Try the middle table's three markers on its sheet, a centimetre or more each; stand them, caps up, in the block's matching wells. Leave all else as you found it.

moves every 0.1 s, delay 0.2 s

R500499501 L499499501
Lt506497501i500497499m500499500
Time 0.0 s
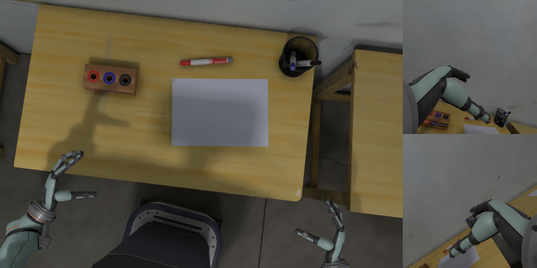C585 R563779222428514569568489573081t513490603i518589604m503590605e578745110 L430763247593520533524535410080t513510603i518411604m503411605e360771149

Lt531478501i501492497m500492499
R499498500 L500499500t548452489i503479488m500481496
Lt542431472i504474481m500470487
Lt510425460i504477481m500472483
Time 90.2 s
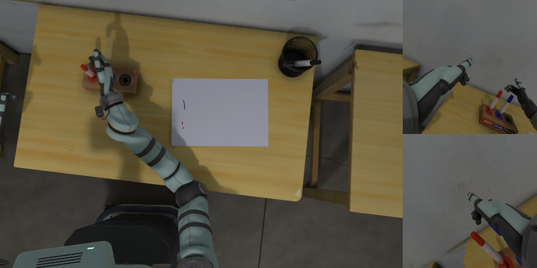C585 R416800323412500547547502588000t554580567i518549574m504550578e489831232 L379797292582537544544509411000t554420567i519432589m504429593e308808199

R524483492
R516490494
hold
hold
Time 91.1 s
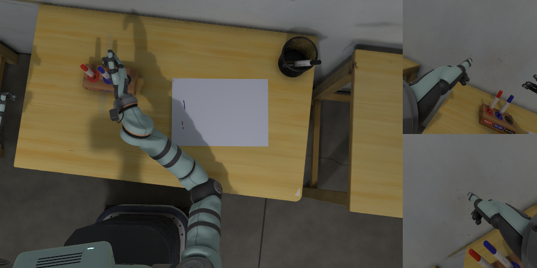C585 R427791319412500547547502588000t554580567i518549574m504550578e500829233 L379797292582537544544509411000t554420567i519432589m504429593e308808198

Rt482432535i501535525m501529524
Rt455430526i502532512m501536519
Rt454449510m501526508
Rt470472499i501508498m501513501
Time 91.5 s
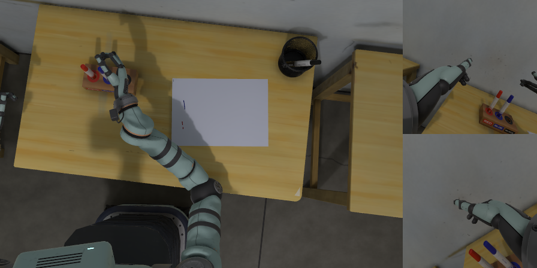C585 R427791319412500547547501588031t553529600i519576606m505570601e500829233 L379797292582537544544509411000t554420567i519432589m504429593e308808198

Ri500504499m500504500
Rt495495499
hold
hold
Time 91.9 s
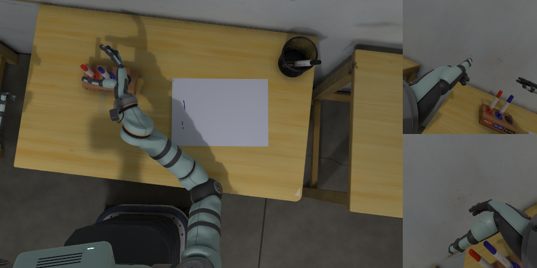C585 R427791319412500547547501588081t515492604i520588604m505589605e500829233 L379797292582537544544509411000t554420567i519432589m504429593e308808198

R512498499500499496500t499503501i500493501m500497500
R524498500500499492500t500508501i500488501m500492500
R539499500500498488500t500513501i500485501m500488500e547482505
R551499500499498484500t500512500i500487500m500488500e562472504
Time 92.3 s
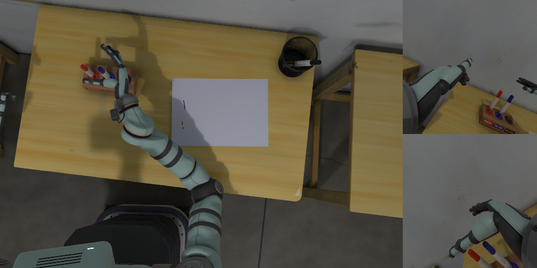C585 R429791319411502546547500589081t513490603i520587604m505589605e502828234 L379797292582537544544509411000t554420567i519432589m504429593e308808198

R561499500499497480500t500511500i500488500m500488500
R566499501499497478500t500511500i500488500m500488500
R567499501499497477500t500513500i500495500m500488500
R567499500499497477500t500506500i500496500m500495500e557442482
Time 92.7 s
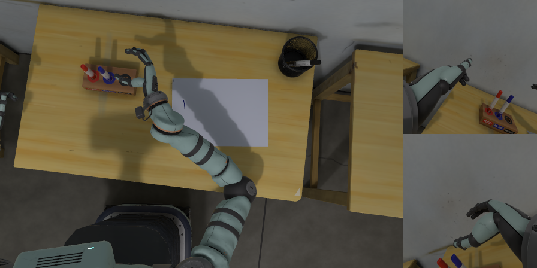C585 R450792320413524544543491590055t513504605i520570605m505575605e527817234 L379797292582537544544509411000t554420567i519432589m504429593e308808198

R566499500499497477500t500503500i500498500m500495500
R567499501499497477500t500499500i500499500m500499500
R567499501499497477500t501512498i500494499m500493498
R566500500499497477500t500502500i500499500m500498500
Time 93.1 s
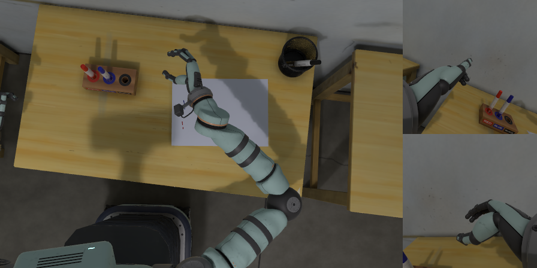C585 R479793320425552539533479592037t513514605i520563605m505565605e552794226 L379797292582537544544509411000t554420567i519432589m504429593e308808198

R565499500499497477500t500509498i500496499m500495499
R565499499499497477500t499497501i500502501m500501501
R565501499498497477500
R564501499498497477500t500496501
